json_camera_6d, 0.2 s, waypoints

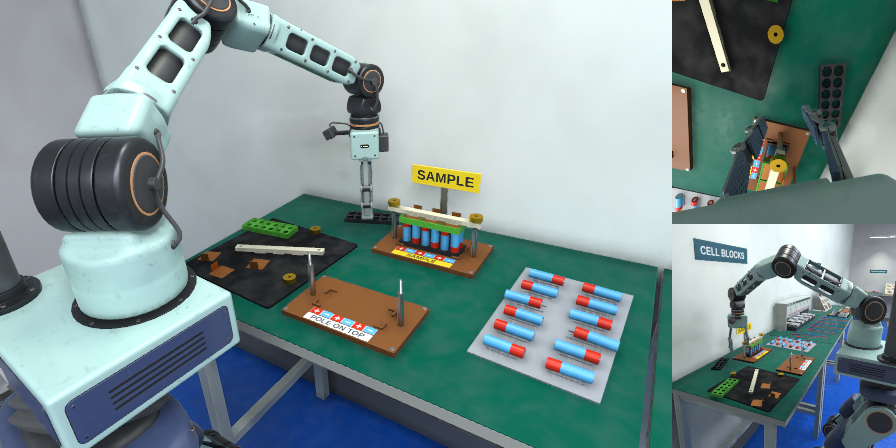R 73 -47 1076, 6 90 43, 7 -43 90, 63. Base. Camera 1300, -6 -90 -44
{"arm": {"position": [0.073, -0.047, 1.076], "rotation": [-0.996, 0.025, 0.091, 0.072, -0.431, 0.899], "gripper": 0.063}, "base": [0.000, 0.000, 0.000]}

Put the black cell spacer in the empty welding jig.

{"arm": {"position": [0.083, -0.054, 1.138], "rotation": [-0.985, -0.008, 0.172, 0.158, -0.442, 0.883], "gripper": 0.063}, "base": [0.000, 0.000, 0.000]}
